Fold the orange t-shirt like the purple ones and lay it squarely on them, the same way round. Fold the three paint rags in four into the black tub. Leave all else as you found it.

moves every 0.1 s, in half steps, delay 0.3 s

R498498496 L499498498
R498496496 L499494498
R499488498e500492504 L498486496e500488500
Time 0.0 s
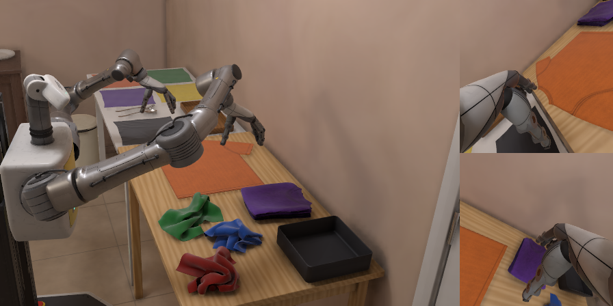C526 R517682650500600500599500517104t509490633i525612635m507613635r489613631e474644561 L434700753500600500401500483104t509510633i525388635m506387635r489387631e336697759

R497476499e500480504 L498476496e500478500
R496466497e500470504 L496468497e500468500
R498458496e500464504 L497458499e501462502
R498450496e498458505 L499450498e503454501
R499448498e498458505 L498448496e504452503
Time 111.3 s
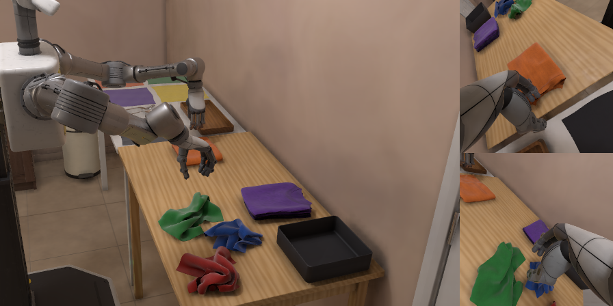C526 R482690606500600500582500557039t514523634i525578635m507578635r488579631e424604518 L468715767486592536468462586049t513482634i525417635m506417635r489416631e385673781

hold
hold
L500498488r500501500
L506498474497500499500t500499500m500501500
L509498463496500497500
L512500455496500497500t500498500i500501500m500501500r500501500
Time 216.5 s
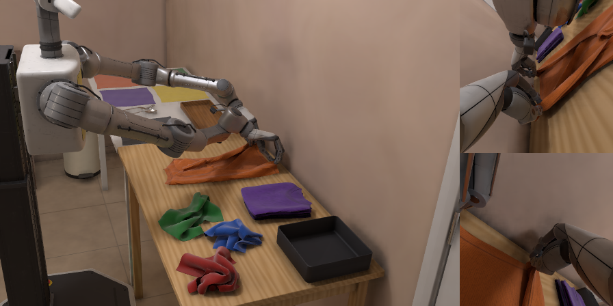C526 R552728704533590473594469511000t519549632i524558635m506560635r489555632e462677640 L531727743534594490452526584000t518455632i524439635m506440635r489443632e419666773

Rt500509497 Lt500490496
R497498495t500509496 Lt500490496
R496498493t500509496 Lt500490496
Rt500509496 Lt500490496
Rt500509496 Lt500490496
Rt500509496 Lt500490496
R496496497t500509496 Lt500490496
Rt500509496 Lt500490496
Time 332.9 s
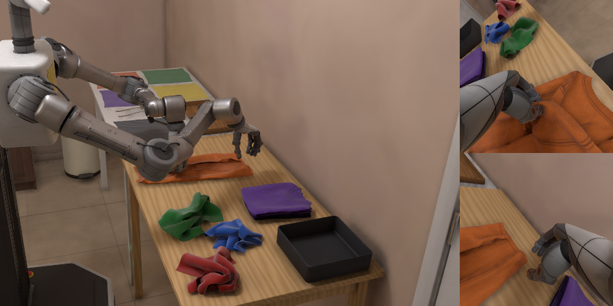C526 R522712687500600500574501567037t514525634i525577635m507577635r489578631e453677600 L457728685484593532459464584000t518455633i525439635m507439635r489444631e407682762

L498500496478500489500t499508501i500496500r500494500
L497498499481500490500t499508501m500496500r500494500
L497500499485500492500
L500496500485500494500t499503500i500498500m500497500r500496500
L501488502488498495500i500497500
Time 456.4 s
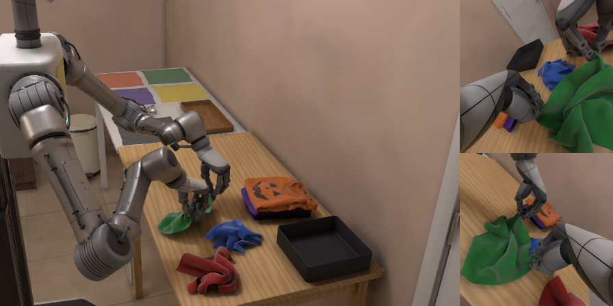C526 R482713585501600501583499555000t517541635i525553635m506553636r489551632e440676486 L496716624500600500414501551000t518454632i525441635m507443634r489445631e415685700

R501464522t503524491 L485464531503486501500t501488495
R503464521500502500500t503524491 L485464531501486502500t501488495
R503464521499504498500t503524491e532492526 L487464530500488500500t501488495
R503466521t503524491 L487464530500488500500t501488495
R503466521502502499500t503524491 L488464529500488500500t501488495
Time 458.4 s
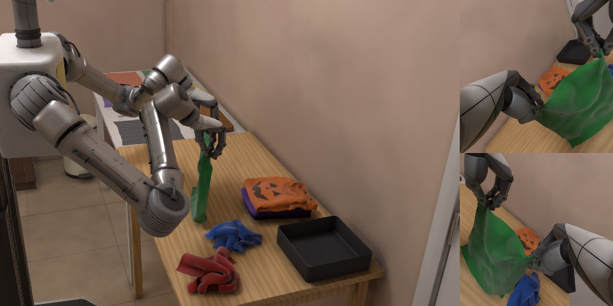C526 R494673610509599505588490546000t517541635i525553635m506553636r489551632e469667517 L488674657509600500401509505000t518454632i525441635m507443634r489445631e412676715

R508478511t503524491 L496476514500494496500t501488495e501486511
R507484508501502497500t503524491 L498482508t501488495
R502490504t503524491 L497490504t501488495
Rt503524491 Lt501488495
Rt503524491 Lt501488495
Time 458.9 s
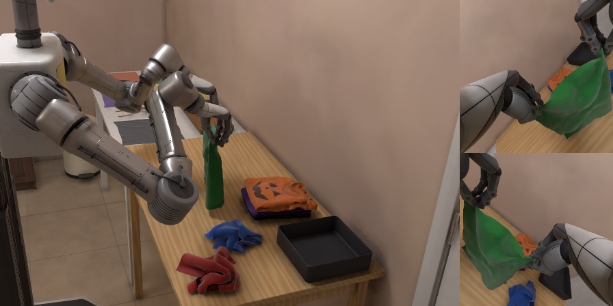C526 R499665614512599506589486544000t517541635i525553635m506553636r489551632e473662523 L487665663514599501401514497000t518454632i525441635m507443634r489445631e413672718

Rt503524491 Lt501488495
Rt503524491 Lt501488495
Rt503524491 Lt501488495
Rt503524491 Lt501488495
R498500496t503524491 Lt501488495
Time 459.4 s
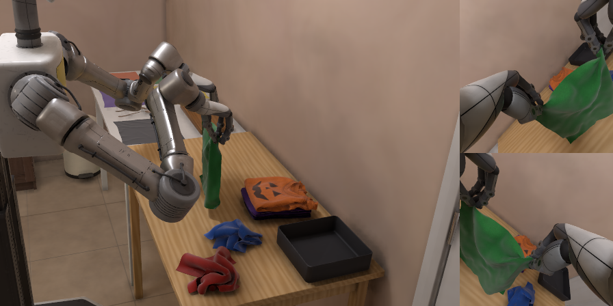C526 R499664615513599506589486543000t517541635i525553635m506553636r489551632e474662524 L487664663514599501401514497000t518454632i525441635m507443634r489445631e413671719

Rt503524491 Lt501488495
Rt503524491 Lt501488495
Rt503524491 Lt501488495
Rt503524491 Lt501488495
Rt503524491 Lt501488495
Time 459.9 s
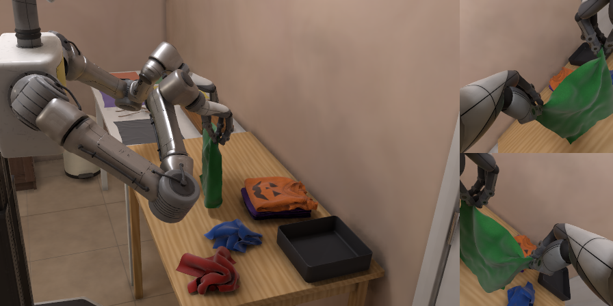C526 R499665615513599506589486543000t517541635i525553635m506553636r489551632e474662524 L487664663514599501401514497000t518454632i525441635m507443634r489445631e413671719

Rt503524491 Lt501488495
Rt503524491 Lt501488495
Rt503524491 Lt501488495
Rt503524491 Lt501488495
Rt503524491 Lt501488495
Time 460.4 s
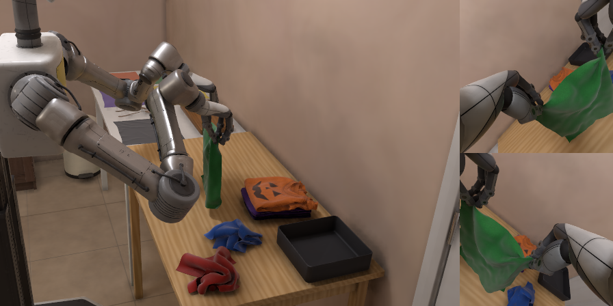C526 R499665615513599506589486543000t517541635i525553635m506553636r489551632e474662524 L487664663514599501401514497000t518454632i525441635m507443634r489445631e413671719

Rt503524491 Lt501488495
Rt503524491 Lt501488495
Rt503524491 Lt501488495
Rt503524491 Lt501488495
Rt503524491 Lt501488495
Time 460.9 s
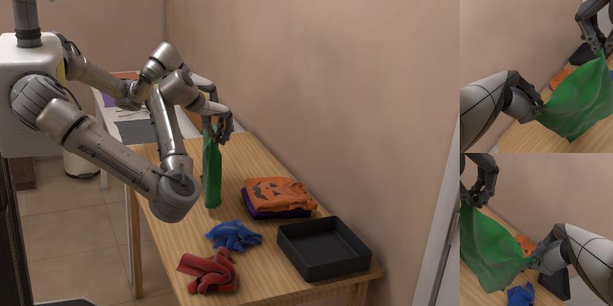C526 R499665615513599506589486543000t517541635i525553635m506553636r489551632e474662524 L487664663514599501401514497000t518454632i525441635m507443634r489445631e413671719

Rt503524491 Lt501488495
Rt503524491 Lt501488495
Rt503524491 Lt501488495
Rt503524491 Lt501488495
Rt503524491 Lt501488495
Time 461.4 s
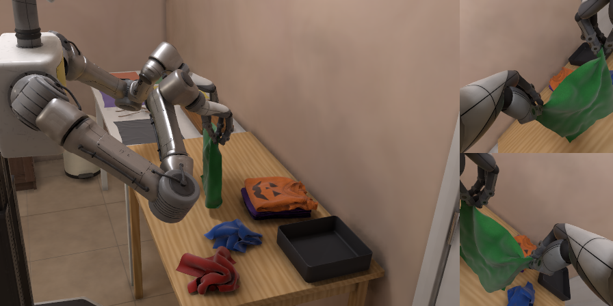C526 R499665615513599506589486543000t517541635i525553635m506553636r489551632e474662524 L487664663514599501401514497000t518454632i525441635m507443634r489445631e413671719

R500500500t503524491 L500498500t501488495
R504502500501500502500t503524491 L505500504500498500500t501488495
R512504500501502502500t503524491 L509502509t501488495
R516508500498504501500t503524491 L513502511501496502500t501488495
R519510501498504501500t503524491 L517504514499496503500t501488495
R519512501499504503500t503524491 L517504514498496501500t501488495
R518512499501504502500t503524491 L515506515501496502500t501488495
R518514499501504502500t503524491 L515508515501496502500t501488495
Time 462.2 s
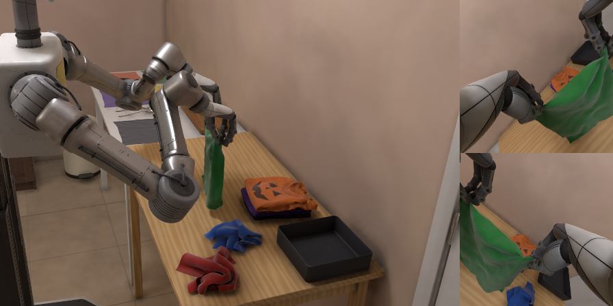C526 R503666615512599505590487542000t517541635i525553635m506553636r489551632e474662524 L490665666513599501401513495000t518454632i525441635m507443634r489445631e413671719

R518514499498504501500t503524491 L514508513499496503500t501488495
R516516500498504501500t503524491 L511508512499496503500t501488495
R512514500499502503500t503524491 L510508510t501488495
R508514498t503524491 L507510508501498502500t501488495
R503514496500502500500t503524491 L502510504t501488495
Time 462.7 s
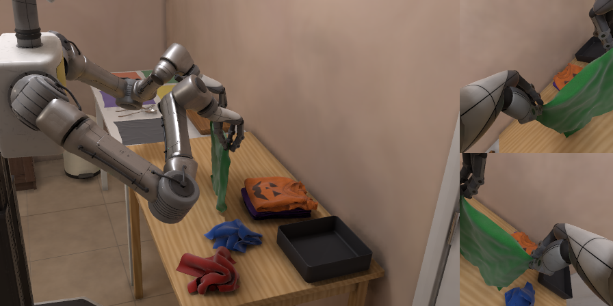C526 R508671615510599504592489538000t517541635i525553635m506553636r489551632e473663524 L495668670510599501401510491000t518454632i525441635m507443634r489445631e413670719

R495514496498502501500t503524491 L496510500t501488495
R491512496t503524491 L489510497501500502500t501488495
R484512495501500502500t503524491 L484512495t501488495
R478514494501500502500t503524491 L478514494499500503500t501488495
R476514493499500503500t503524491 L474514494t501488495
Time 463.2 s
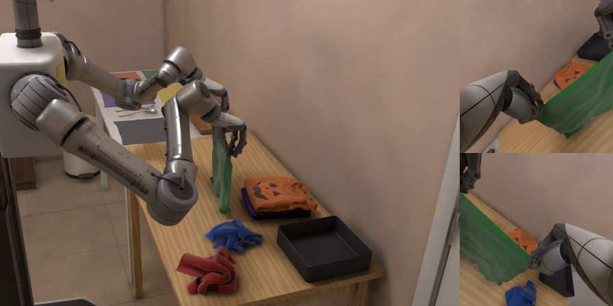C526 R509675615508600503592492537000t517541635i525553635m506553636r489551632e472664524 L496671671509600501401509490000t518454632i525441635m507443634r489445631e412671719

R474514494t503524491 L473514492499498503500t501488495
R471516493499500503500t503524491 L471516493t501488495
R471516493497500504500t503524491e493508492 L473518492499500503500t501488495
R473516492497500504500t503524491e494506494 L473518492500502504500t501488495
R473518492t503524491e492510493 L474520494500500504500t501488495
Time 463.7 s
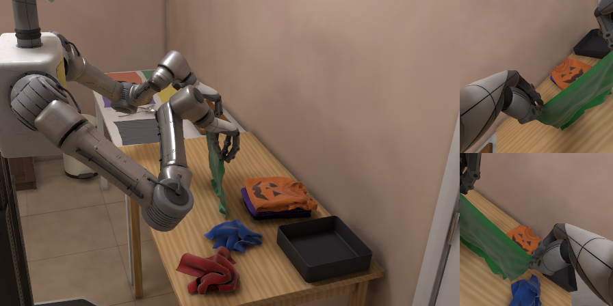C526 R503679613506600503593493537000t517541635i525553635m506553636r489551632e470668523 L490675670506600501401506489000t518454632i525441635m507443634r489445631e409674719

R471520493498500505500t503524491 L471520493500500504500t501488495
R471522493t503523491 L470520491500500504500t501488495
R468522492498500505500t503523491 L468522492500500504500t501488495
R468522492498500505500t503524491 L468522492498500505500t501488495
R468522492497500504500t503524491 L468522492499500507500t501488495
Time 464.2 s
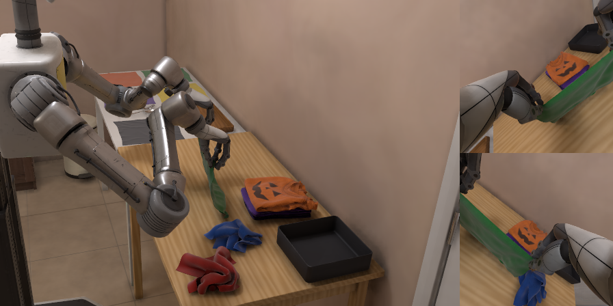C526 R496685612502600501593497537000t517541635i525553635m506553636r489551632e467671521 L482681668503600501401503490000t518454632i525441635m507443634r489445631e404678719

R468522492497500504500t503524491 L470522491501500506500t501488495
R470522491498500505500t503523491 L470522491500500504500t501488495
R471522493498500505500t503523491 L471520493498500505500t501488495
R471522493498500505500t503524491 L471520493498500505500t501488495
R470522491498500505500t503524491 L470522491501500506500t501488495
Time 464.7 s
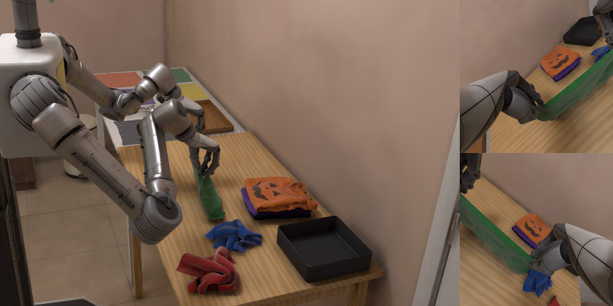C526 R488691610499600499593502537000t517541635i525553635m506553636r489551632e463675519 L474687666498600500401498489000t518454632i525441635m507443634r489445631e399682718

R470522491497500504500t503523491 L470524491501500506500t501488495
R470524491496500505500t503523491 L468524492498500505500t501488495
R468524492497500506500t503523491 L468522492498500505500t501488495
R469522494498500505500t503523491 L468522492499500507500t501488495
R471522493498500505500t503523491 L471522493t501488495e481504503
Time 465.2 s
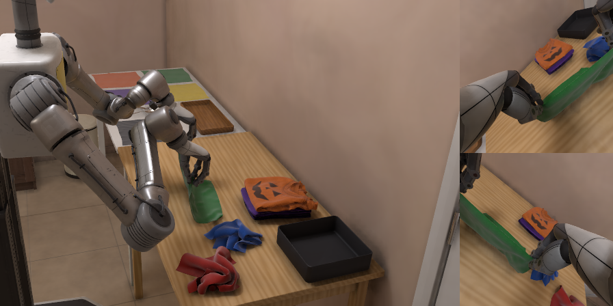C526 R480698607494600497593506537000t517541635i525553635m506553636r489551632e458680518 L466694664493600500401493489000t518454632i525441635m507443634r489445631e393685717

R473520492498500505500t503523491 L474520494500500504500t501488495
R476516493498500505500t503523491e491504491 L478518494500500504500t501488495
R481514494t503523491 L481514494500500504500t501488495
R486510496499500503500t503523491 L484510495t501488495
R489508497t503523491 L489508497499500503500t501488495
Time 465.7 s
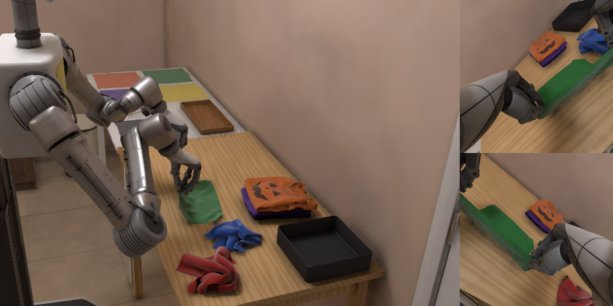C526 R472704606489599495592512537000t517541635i525553635m506553636r489551632e454684516 L459700662488599499401488489000t518454632i525441635m507443634r489445631e387688718

Rt503523491 L495502498t501488495
Rt503523491 Lt501488495
Rt503523491 Lt501488495
Rt503523491 Lt501488495
Rt503523491 Lt501488495
Rt503523491 L497500499t501488495
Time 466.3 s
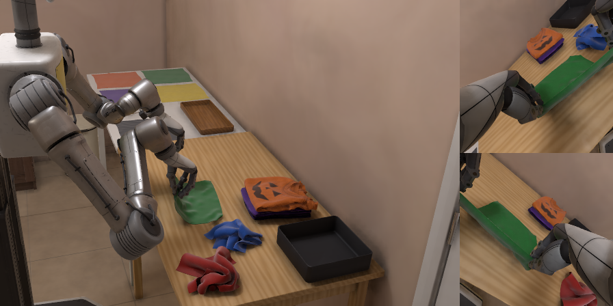C526 R470706605487599495592514537000t517541635i525553635m506553636r489551632e452685515 L456702661486599498402486489000t518454632i525441635m507443634r489445631e384689717

Rt503523491 Lt501488495
R497500499t503523491e495488496 Lt501488495e493490499
Rt503523491e491480491 L499500498t501488495e486480499
Rt503523491e488474491 Lt501488495e481474499
Rt503523491e485474490 Lt501488495e478472498
R499500498t503523491e485470490 Lt501488495e478470498
Rt503523491e485470490 Lt501488495e478468498
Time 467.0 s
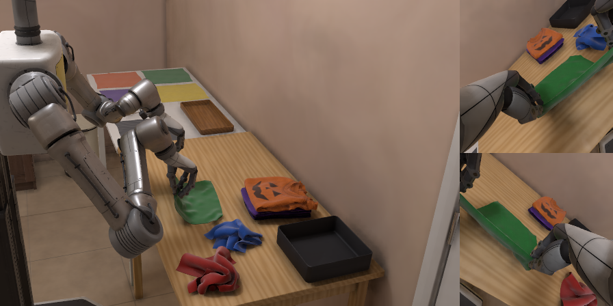C526 R470706605487599495592514537000t517541635i525553635m506553636r489551632e451682515 L456702661486599499402486490000t518454632i525441635m507443634r489445631e382686717

Rt503523491e486470492 Lt501488495e480470497
R499498498t503523491e487474493 Lt501488495e483472498
Rt503523491e491478496 L497498499t501488495e487476498
R497498499t503523491e494482497 L497496499t501488495e490482499
Rt503523491e496488497 Lt501488495e495488498
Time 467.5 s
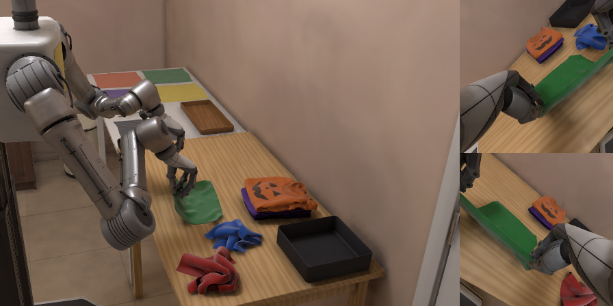C526 R470707605487599495592514537000t517541635i525553635m506553636r489551632e447675512 L456703661486599499402486489000t518454632i525441635m507443634r489445631e377678716

Rt503523491 Lt501488495
Rt503523491 Lt501488495
Rt503523491 Lt501488495
Rt503523491 Lt501488495
Rt503523491 Lt501488495
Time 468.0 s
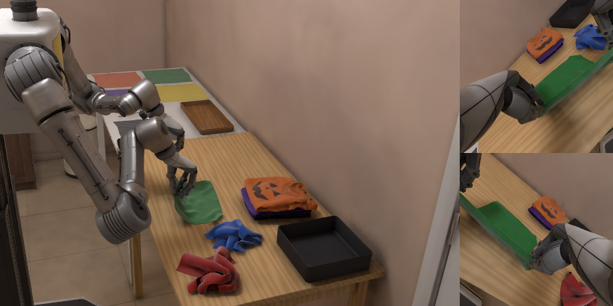C526 R470707605487599495592514537000t517541635i525553635m506553636r489551632e445671511 L456702661486599499402486489000t518454632i525441635m507443634r489445631e375674716

R496498497t503523491 L497498499t501488495
R492498498498500501500t503523491 L492500498t501488495
R486500496499500503500t503523491 L485502497501500502500t501488495
R481502494499500503500t503523491 L479504495500500504500t501488495
R477504495497500504500t503523491 L476504493500500504500t501488495
R474504494498500505500t503523491 L473504492500502504500t501488495
R473502492498500505500t503523491 L473504492498502505500t501488495
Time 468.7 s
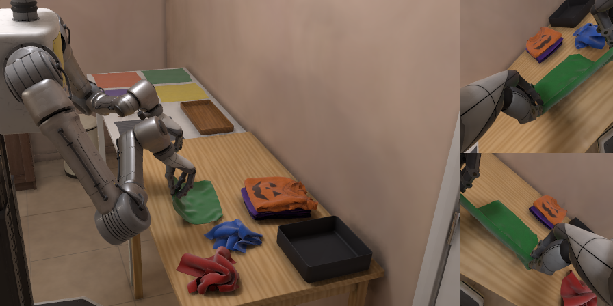C526 R468707604486599494592515537000t517541635i525553635m506553636r489551632e445671511 L454703661485599499402485489000t518454632i525441635m507443634r489445631e374675716

R473502492497500506500t503523491 L474504494499500507500t501488495
R476504493t503523491 L474504494t501488495
R477504495498498505500t503523491 L476504493500500504500t501488495
R477502495498498505500t503523491 L476502493499500507500t501488495
R476502493498500505500t503523491 L476502493499500507500t501488495
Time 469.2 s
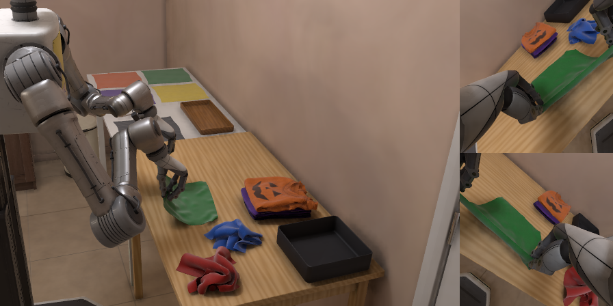C526 R461708603481598492591520536000t517541635i525553635m506553636r489551632e442673511 L447704659480598498403480490000t518454632i525441635m507443634r489445631e370675715

R476502493497500506500t503523491 L477502495498500505500t501488495
R477502495497500506500t503523491 L477502495500500504500t501488495
R479502495t503523491 L479502495500500504500t501488495
R485500497499500503500t503523491 L484500495500500504500t501488495
R489500497t503523491 L489500497t501488495
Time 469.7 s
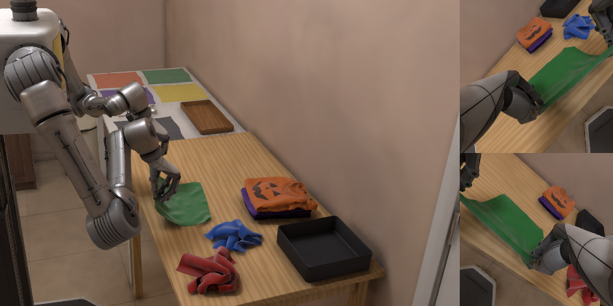C526 R455709601476597490589526537000t517541635i525553635m506553636r489551632e440674511 L441705657475597497404475490000t518454632i525441635m507443634r489445631e367676714

Rt503523491 Lt501488495
Rt503523491 Lt501488495
Rt503523491 L499498498t501488495
Rt503523491 Lt501488495
Rt503523491 Lt501488495
Rt503523491 Lt501488495
Rt503523491 Lt501488495
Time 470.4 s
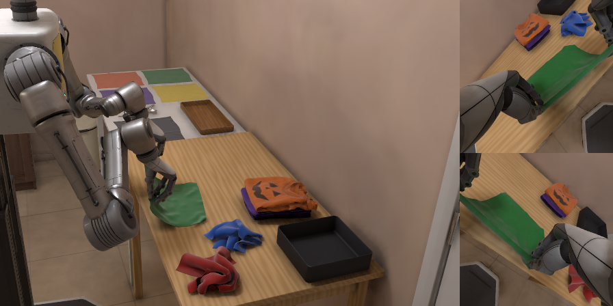C526 R452710601475596489589527536000t517541635i525553635m506553636r489551632e438675510 L438706657473596498404473490000t518454632i525441635m507443634r489445631e366677714

Rt503523491 Lt501488495
Rt503523491 Lt501488495
Rt503523491 Lt501488495
R500498500t503523491 L500498500t501488495
R503498501t503523491 L505498502t501488495
R507498501t503523491 L511498503t501488495
R513500502t503523491 L515500503t501488495
R515500503t503523491e515492503 L518500504t501488495
R516500505t503523491 L521500505t501488495
R518500504t503523491 L523500505t501488495
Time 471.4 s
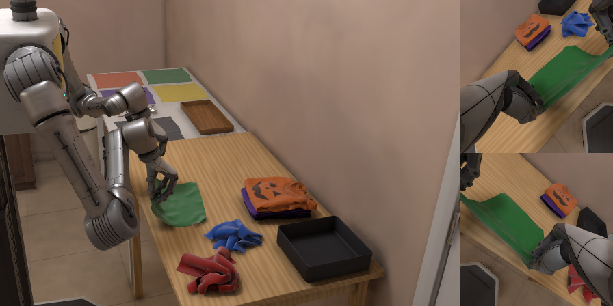C526 R453709601475596489589528536000t517541635i525553635m506553636r489551632e439675511 L440706657473596498404473490000t518454632i525441635m507443634r489445631e367677714

R520500503t503523491 L526498506t501488495
R520500503t503523491 L525500504t501488495
R521500505t503523491 L523500505t501488495
R521500505t503523491 L523500505t501488495
R518502504500500500500t503523491 L523502505t501488495e521492505
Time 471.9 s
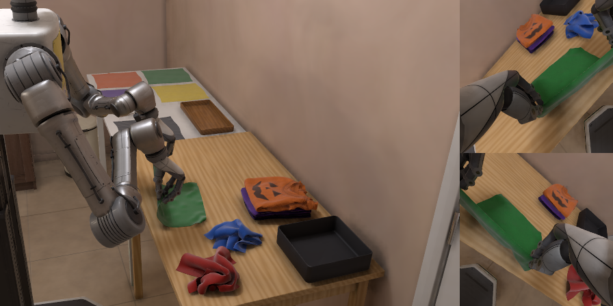C526 R459710602474596489589528536000t517541635i525553635m506553636r489551632e442674512 L446706659473596498404473490000t518454632i525441635m507443634r489445631e372676714

R518504504t503523491 L523504505498500501500t501488495
R521506505499502503500t503523491 L524506507499498503500t501488495
R522506506t503523491 L523510505t501488495
R522508506499502503500t503523491 L524510507499500503500t501488495
R523508504499504503500t503523491 L524510507500500504500t501488495
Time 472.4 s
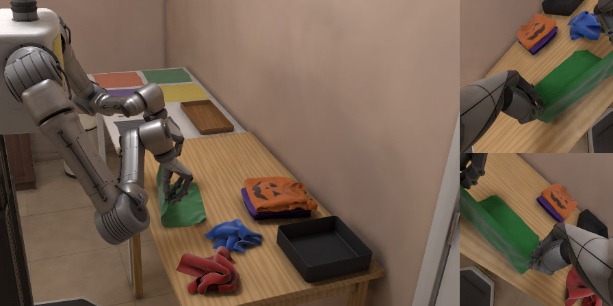C526 R464711604474596489589528536000t517541635i525553635m506553636r489551632e444672513 L453707661472596497405472490000t518454632i525441635m507443634r489445631e377675715

R523510504497504504500t503523491 L524512507500498504500t501488495
R521512505498502505500t503523491 L523514505499498503500t501488495
R521512505500502504500t503523491 L523514505499498503500t501488495
R521512505499502503500t503523491 L522514506500500504500t501488495
R519512506497502504500t503523491 L521516505500500504500t501488495
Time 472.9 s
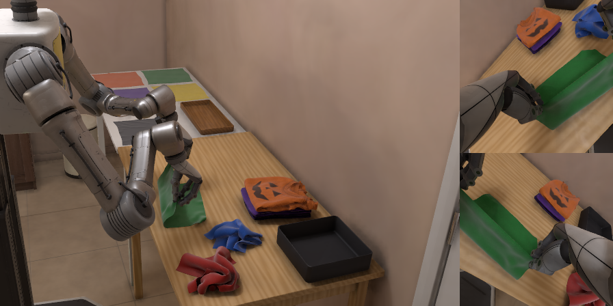C526 R471714606470595488589533533000t517541635i525553635m506553636r489551632e447672516 L460711663468595496406468489000t518454632i525441635m507443634r489445631e383674714

R519514506498502505500t503523491e516492512 L523516505500498504500t501488495
R520516503498502505500t503523491 L522520506498498505500t501488495
R520518503498502505500t503523491 L522520506499498507500t501488495
R518518504498502505500t503523491 L521520505499498507500t501488495
R516518505498504505500t503523491 L518522504498500505500t501488495
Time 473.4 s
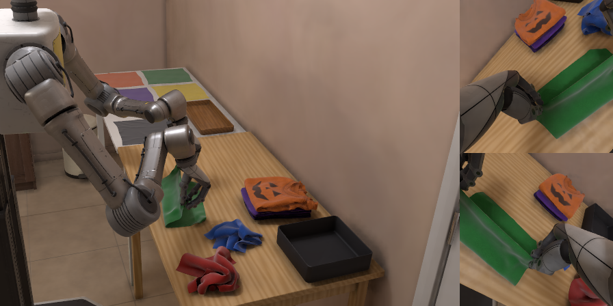C526 R476718607465593487587538531000t517541635i525553635m506553636r489551632e450671519 L467716664463593496408463488000t518454632i525441635m507443634r489445631e388674712

R514516504498504505500t503523491 L516522505500500504500t501488495
R513516502498502505500t503523491 L515520506500498504500t501488495
R513516502498502505500t503523491 L514520504500498504500t501488495
R513518502498502505500t503523491 L514520504498498505500t501488495
R513518502498504505500t503523491 L513520502498498505500t501488495
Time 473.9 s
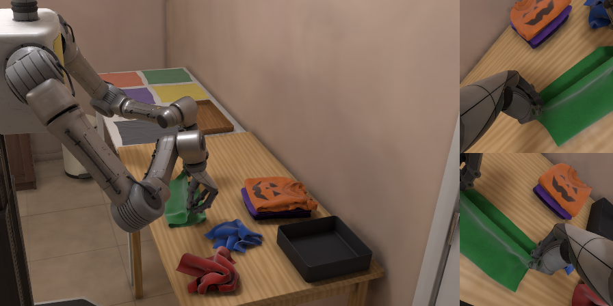C526 R481723608459590486586543528000t517541635i525553635m506553636r489551632e452670523 L472722666457590494411457488000t518454632i525441635m507443634r489445631e393673710

R510518501t503523491 L513520502500498504500t501488495
R510516501499502503500t503523491 L513520502500500504500t501488495
R507514501499502503500t503523491 L510516501499500503500t501488495
R504510500499502503500t503523491 L505512502t501488495
R502506499t503523491 L503506501t501488495
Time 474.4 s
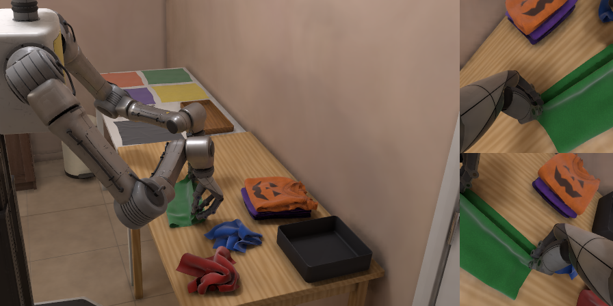C526 R484729609454588486584548525000t517541635i525553635m506553636r489551632e453670526 L476728667452587493414452487000t518454632i525441635m507443634r489445631e398673707

Rt503523491 L500502500500500500500t501488495
Rt503523491 Lt501488495
Rt503523491 Lt501488495
Rt503523491 Lt501488495
R500498500t503523491 Lt501488495
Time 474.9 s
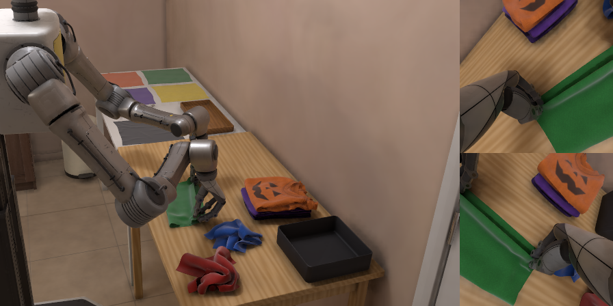C526 R486731610452587486583550524000t517541635i525553635m506553636r489551632e453670528 L478731667451587492414450487000t518454632i525441635m507443634r489445631e400673705

R503498501t503523491 L502498499t501488495
R506498499t503523491 L504498500t501488495
R509498500t503523491 L506498499t501488495
R511498499t503523491 L508498498t501488495
R511498499t503523491 L508498498t501488495
R511498499t503523491 L508498498t501488495
R508498498t503523491 Lt501488495
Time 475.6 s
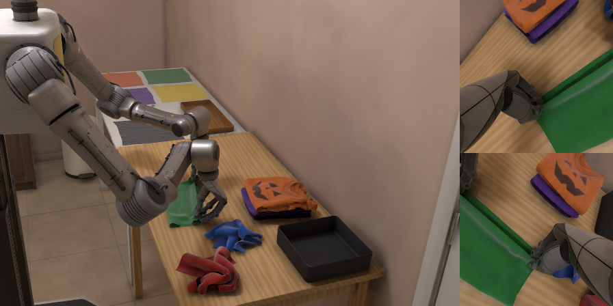C526 R487731610452587486583550524000t517541635i525553635m506553636r489551632e454670529 L479731667451587492414450487000t518454632i525441635m507443634r489445631e401673705

R504498498t503523491 L502498499t501488495
Rt503523491 Lt501488495
Rt503523491 Lt501488495
Rt503523491 Lt501488495
Rt503523491 Lt501488495
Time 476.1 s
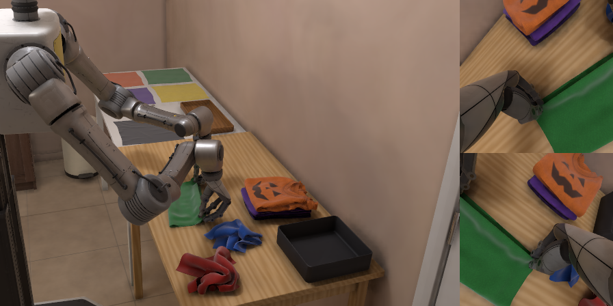C526 R490731610452587486583550524000t517541635i525553635m506553636r489551632e455669529 L481731667451587492414450487000t518454632i525441635m507443634r489445631e402672704

R499500498501500497500t502521492i497489495m500494497r500501500 L499498498501500497500t500489496i498509496
R500500500502500492500t501512495i499498498m500500498r500506500 L499500498502500492500t500496499i499504498m500499500r500496500
R498502501504498486500t501506498i499504501m500502499 L499502498504500486500t499505502i500498500m500495501r500492500
R497502499507498483500t500499500i500509501m500507500r500508500 L497502499504502482500t498511502i500494500m500492501r500491500
R499502498506498478500t500503500i499506500m500504501r500503500 L498502501502502478500t498510502i500496500m500495500
R500502500506498478500t500498500i499508498m500506500r500504500 L500502500503502476500t499509501i500494500m500495500r500494500
R500502500506500478500t500499500i500503500m500502500r500501500 L502502499503502476500t500503500i500498500m500498500r500497500
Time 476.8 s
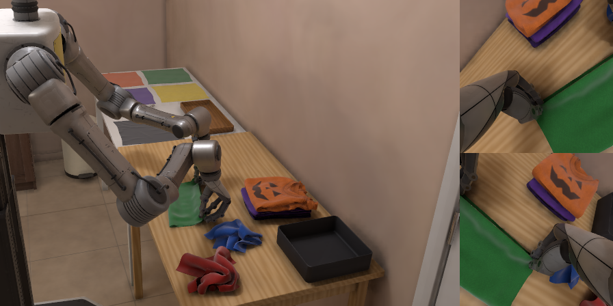C526 R490731610457589487586545525000t517541635i525553635m506555635r489556632e454670528 L481731667456590494412455486000t518455632i525439635m507441635r489441631e400673705

R503500501506500478500t499495500i500504501m500504500r500505500e487506484 L504500500502500478500t499504500i500496500m500495500r500495500
R505500502506500478500t500497500i500501500m500502500r500503500 L505500502503500480500t500502500m500497500
R508500502507500480500t499495500i500504500m500505500r500505500 L507500501505500479500t499504500i500495500m500495500r500495500e480506504
R510498501507500480500t500499500i500501500m500501500r500501500 L510498501502500478500i500497500m500498500r500497500
R510498501506500481500t499496500i500504500m500504500r500504500 L509498504503500480500t499504500i500496500m500496500r500496500
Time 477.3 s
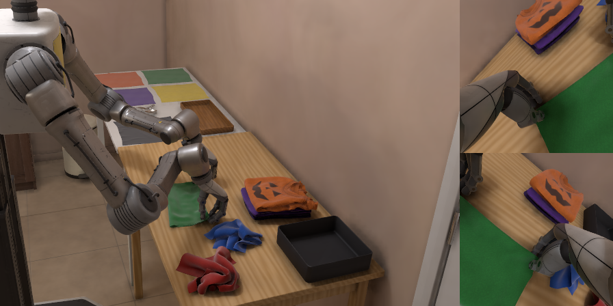C526 R492732610476597492592525528007t517540635i525563636m506562635r489562631e449672523 L483732667475597496404475487017t516466634i525433635m507433635r489432631e392676706

R510498501505500484500t500498500i500501500m500501500r500502500 L509498504502500483500
R511498503506500485500t499495500i500505500m500505500r500505500 L510496501502500483500t500503500i500497500m500497500r500498500
R513496502506500485500t500499500i500501500m500501500r500501500 L508496502503500485500m500498500r500498500
R513496502504500486500t499497500i500504500m500504500r500504500 L507496501502500487500t500502500
R513494502503500489500t500499500i500501500m500501500r500501500 L507494501500500488500
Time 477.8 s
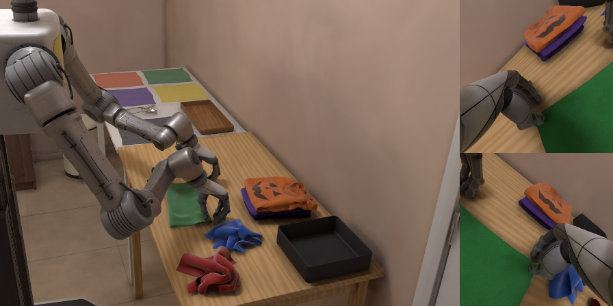C526 R496732611493600497595507529016t516534635i525567635m506567635r489568632e445675521 L487732668493600499401493487029t515472634i525427635m507427635r489426631e386678706

R513494502502500492500t499496499i500504500m500504500r500504500 L508494502500500491500
R510492501502500495500t499494499i500505500m500505500r500505500 L507492501502500495500
R508486502 L504486500
R505476502 L504476500
R504466500m500501500e517486498 L504468503
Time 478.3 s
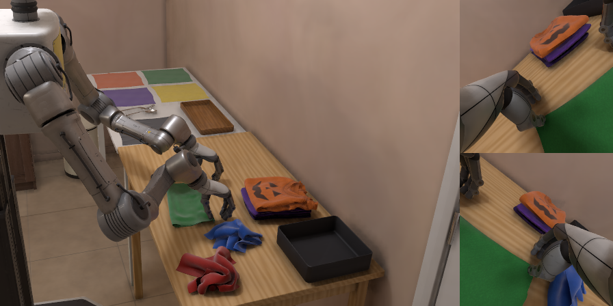C526 R500731612504600501595496530024t515531635i525571636m506571635r489572632e444675521 L490731669504600501401504487033t515474634i525425635m507425635r489424631e383680705

R502464499e517486498 L503464501
R502470499e513490500 L502468499
R500478500e510494501 L500478500
R500488500
hold
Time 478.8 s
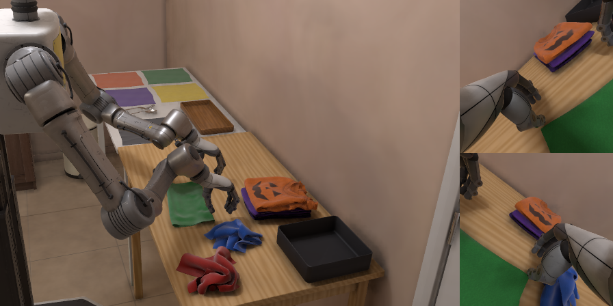C526 R502725613505600501595495530034t514525634i525575636m506576635r489576632e446673520 L491725669505600501401505487033t515474634i525425635m507425635r489424631e385678707

hold
R497490490500498500500 L496494493500504500500
R498480480499494503500 L492488486500510500500
R497474470497490504500 L488484482498516501500
R496468463497488504500 L486484478499520503500
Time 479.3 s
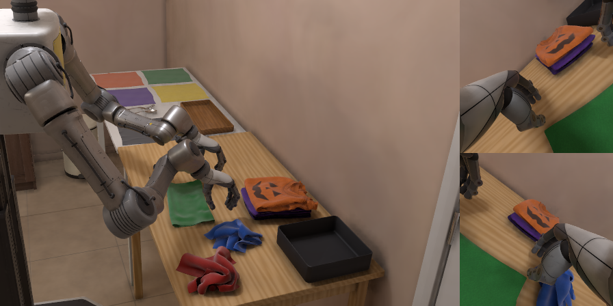C526 R502722613505600501595495530034t514525634i525575636m506576635r489576632e448673520 L492722669505600501401505487033t515474634i525425635m507425635r489424631e386678707

R496464459498486505500 L486482474501524502500
R498464458500484504500 L484480470499526503500
R497466456499484503500 L483480468499528503500
R495470457499486503500e512460450 L482482467499530503500e517472527
R494474460499486503500 L483480464499532503500
